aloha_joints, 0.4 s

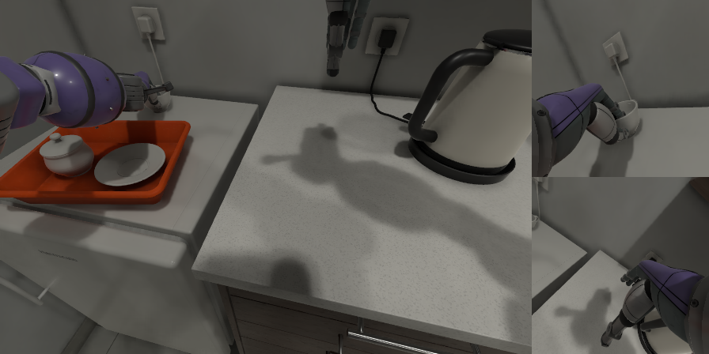R joints 139 17 -74 85 -110 97 -116, 582 5 206, 0 0 -100, 100 0 0, 96, tips 15 -12 123, 21 106 124, 4 106 125, -13 107 122. L joints -51 141 45 47 34 -24 116, 782 483 -13, 53 10 -84, -64 -60 -48, 6, tips 15 -31 124, 24 -52 126, 6 -54 126, -10 -40 66. Torso joints 340. Camera 191 18 315, 71 16 -69, 22 -98 0
[-0.894, 2.452, 0.788, 0.812, 0.601, -0.423, 2.031, 0.07, 0.015, -0.031, 0.124, 0.024, -0.052, 0.126, 0.006, -0.054, 0.126, -0.010, -0.040, 0.066, 2.426, 0.295, -1.295, 1.482, -1.929, 1.698, -2.025, 1.00, 0.015, -0.012, 0.123, 0.021, 0.106, 0.124, 0.004, 0.106, 0.125, -0.013, 0.107, 0.122, 0.340]

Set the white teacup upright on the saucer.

[-0.894, 2.453, 0.788, 0.812, 0.601, -0.423, 2.032, 0.00, 0.016, -0.043, 0.121, 0.022, -0.045, 0.123, 0.006, -0.050, 0.123, -0.010, -0.040, 0.064, 2.426, 0.295, -1.295, 1.483, -1.928, 1.698, -2.025, 1.00, 0.015, -0.012, 0.123, 0.021, 0.106, 0.124, 0.004, 0.106, 0.125, -0.013, 0.107, 0.122, 0.340]
